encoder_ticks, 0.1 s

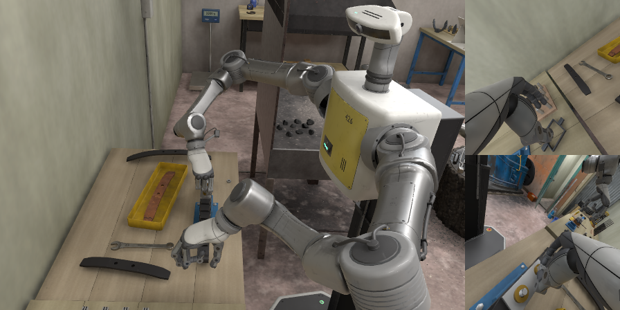R joints 58 70 -83 104 -62 46 107, 471 -203 148, -1 -1 -100, -13 99 -1, 3, tips 18 38 122, 19 65 123, 7 48 68, -11 46 61. L joints 73 72 -95 139 31 -63 92, 541 194 234, 0 0 -100, -98 18 0, 50, tips 13 -17 134, 26 -84 135, 7 -84 135, -11 -44 72. Torso joints 812. Base. Camera 624 850 939, -19 -83 -52, -98 19 5
2709,2848,1107,3230,1341,2568,3268,3,18,38,122,19,65,123,7,48,68,-11,46,61,2879,2872,972,3627,2396,1328,3089,50,13,-17,134,26,-84,135,7,-84,135,-11,-44,72,812,0,0,2048

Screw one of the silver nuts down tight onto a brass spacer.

2743,2899,1036,3305,1227,2377,3564,0,18,48,118,20,55,119,7,48,68,-11,45,61,2876,2870,971,3624,2394,1328,3089,50,13,-17,134,26,-84,135,7,-85,135,-11,-44,72,814,0,0,2048
